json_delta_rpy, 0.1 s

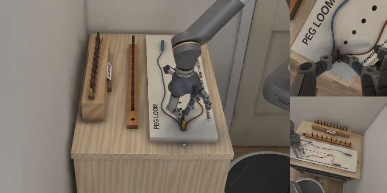R 311 442 877, -1 -6 -100, -23 -97 6, 7, tips 0 -15 175, 30 95 176, 0 15 177, -30 94 176. Base. Camera -327 1425 1862, 50 -60 -62, -76 -65 2

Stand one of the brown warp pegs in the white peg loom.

{"arm": {"position": {"x": 0.1, "y": 0.7, "z": 9.2}, "grip": 0.07, "thumb": {"thumb_x": 0.0, "thumb_y": -1.1, "thumb_z": 0.2}, "middle": {"middle_x": 0.0, "middle_y": 1.5, "middle_z": 0.2}}}
